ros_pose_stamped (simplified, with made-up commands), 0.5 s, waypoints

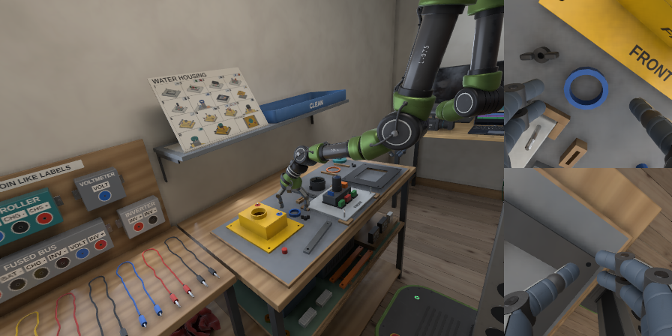R 365 -379 105, 0 0 -100, -77 -64 0, 16, tips 0 -17 145, 12 16 147, -12 16 147. L 537 263 55, 0 0 -100, 87 49 0, 84, tips 0 51 146, 12 -51 147, -12 -50 147. Base. Camera -70 932 586, 74 -58 -35, -66 -74 -16
right_pose: {position: {x: 0.3645, y: -0.3790, z: 0.1051}, orientation: {x: 0.906, y: -0.422, z: -0.002, w: 0.001}}
right_gripper: {position: 0.0160}
right_thumb: {thumb_x: 0.0000, thumb_y: -0.0173, thumb_z: 0.1453}
right_index: {index_x: 0.0115, index_y: 0.0159, index_z: 0.1467}
right_middle: {middle_x: -0.0115, middle_y: 0.0158, middle_z: 0.1466}
left_pose: {position: {x: 0.5369, y: 0.2626, z: 0.0549}, orientation: {x: 0.506, y: 0.862, z: 0.001, w: 0.001}}
left_gripper: {position: 0.0842}
left_thumb: {thumb_x: 0.0000, thumb_y: 0.0508, thumb_z: 0.1456}
left_index: {index_x: 0.0115, index_y: -0.0507, index_z: 0.1468}
left_middle: {middle_x: -0.0115, middle_y: -0.0502, middle_z: 0.1467}
base: {forward: 0.0000, left: 0.0000, turn_left: 0.000}

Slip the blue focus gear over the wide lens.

right_pose: {position: {x: 0.3649, y: -0.3789, z: 0.1050}, orientation: {x: 0.907, y: -0.422, z: -0.001, w: 0.001}}
right_gripper: {position: 0.0166}
right_thumb: {thumb_x: 0.0000, thumb_y: -0.0174, thumb_z: 0.1452}
right_index: {index_x: 0.0115, index_y: 0.0164, index_z: 0.1469}
right_middle: {middle_x: -0.0115, middle_y: 0.0158, middle_z: 0.1468}
left_pose: {position: {x: 0.5373, y: 0.2634, z: 0.0306}, orientation: {x: 0.501, y: 0.866, z: 0.002, w: -0.002}}
left_gripper: {position: 0.0676}
left_thumb: {thumb_x: 0.0000, thumb_y: 0.0417, thumb_z: 0.1456}
left_index: {index_x: 0.0115, index_y: -0.0425, index_z: 0.1468}
left_middle: {middle_x: -0.0115, middle_y: -0.0412, middle_z: 0.1467}
base: {forward: 0.0000, left: -0.0001, turn_left: 0.000}
